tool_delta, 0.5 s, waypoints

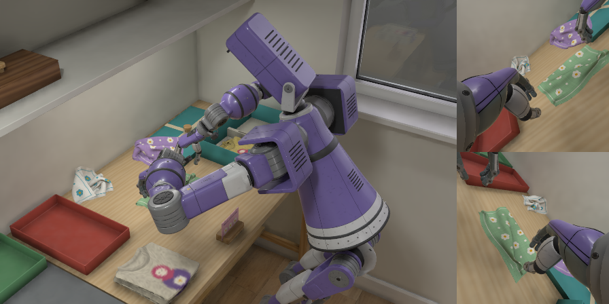R -152 1186 1719, -1 100 1, -100 -1 4, 36, tips 15 21 125, 21 73 125, 4 73 126, -13 73 122. L -253 1171 1499, -1 100 0, 74 0 -67, 26, tips 15 -26 124, 21 -68 125, 4 -67 125, -13 -68 122. Base. Camera 1281, 0 55 83, 100 0 0

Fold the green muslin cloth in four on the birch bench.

R512511500500501482519t500491500i500509500m500509500r500510500 L500500500500500500501t500500500i500500500m499499500r500500500 B500500500
